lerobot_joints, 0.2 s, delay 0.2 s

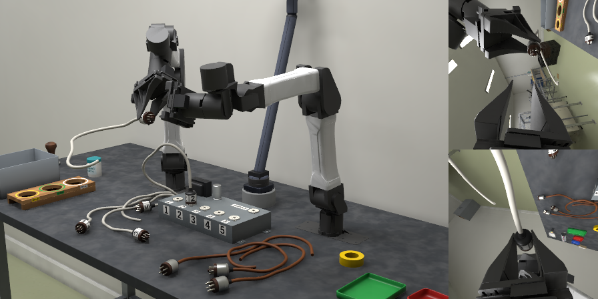R joints 42 10 57 66 93 -42, 399 -45 326, 57 45 -68, -82 26 -51, 31. L joints 9 7 88 3 22 60, 429 67 369, 22 -97 -5, 37 13 -92, 39. Camera 1539 1266 692, -71 -65 -25, -67 74 -2
{"right_j1.pos": 41.9, "right_j2.pos": 10.2, "right_j3.pos": 56.6, "right_j4.pos": 66.5, "right_j5.pos": 92.6, "right_j6.pos": -42.1, "right_grip.pos": 41, "left_j1.pos": 9.1, "left_j2.pos": 7.4, "left_j3.pos": 87.5, "left_j4.pos": 2.9, "left_j5.pos": 21.9, "left_j6.pos": 59.8, "left_grip.pos": 52}

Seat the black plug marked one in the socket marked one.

{"right_j1.pos": 41.9, "right_j2.pos": 10.2, "right_j3.pos": 56.6, "right_j4.pos": 66.5, "right_j5.pos": 92.6, "right_j6.pos": -42.1, "right_grip.pos": 28, "left_j1.pos": 14.4, "left_j2.pos": 11.0, "left_j3.pos": 88.9, "left_j4.pos": -4.7, "left_j5.pos": 16.8, "left_j6.pos": 51.7, "left_grip.pos": 62}
